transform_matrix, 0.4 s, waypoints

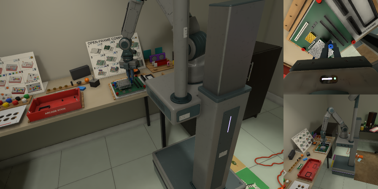R 369 261 81, 0 0 -100, -66 -75 0, 15. Base. Camera -582 492 544, 81 -25 -52, -35 -93 -11
matrix: 0.754 -0.657 -0.001 0.369 -0.657 -0.754 0.004 0.261 -0.003 -0.003 -1.000 0.081; gripper: 0.015
base: 0.000 0.000 0.000

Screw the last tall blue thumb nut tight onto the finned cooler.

matrix: -0.071 -0.997 0.004 0.371 -0.998 0.071 0.002 0.260 -0.002 -0.004 -1.000 0.081; gripper: 0.000
base: 0.000 0.000 -0.001
